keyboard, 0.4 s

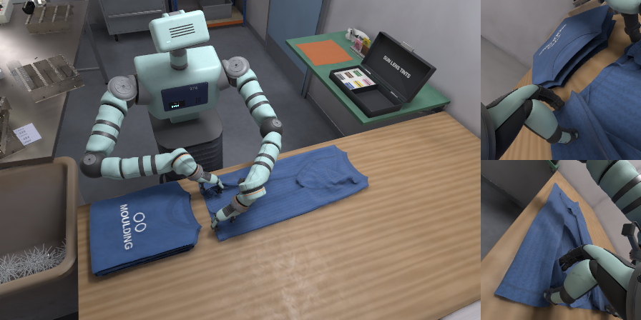R -86 960 681, 0 100 1, 100 0 -7, 47, tips 13 10 104, 18 69 105, 4 69 105. L -28 960 530, 0 100 0, 90 0 44, 47, tips 13 -10 104, 18 -69 105, 4 -69 105. Base. Camera 985, 2 75 66, 100 -3 0

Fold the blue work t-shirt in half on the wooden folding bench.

R> d1 f3 L> f3
